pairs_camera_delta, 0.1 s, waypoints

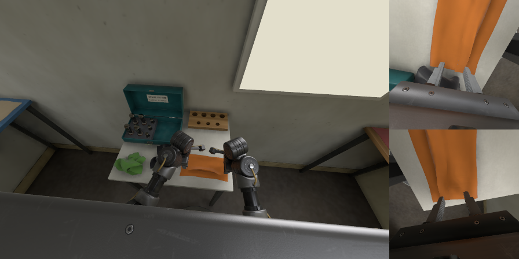R 160 192 726, 0 58 82, 9 -82 57, 46. L -50 170 742, 0 58 82, -9 81 -57, 45. Base. Head 5 55. Camera 741, 0 -57 -82

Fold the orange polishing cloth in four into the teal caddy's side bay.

R: position x=+8 y=-25 z=+20 rotation rx=+0.1 ry=+0.0 rz=+0.0 grip=-12 | L: position x=+5 y=-23 z=+18 rotation rx=+0.1 ry=+0.0 rz=+0.0 grip=-12 | base forward=+0 left=+0 turn_left=-0.1 | head pan=+0.9 tilt=+0.0
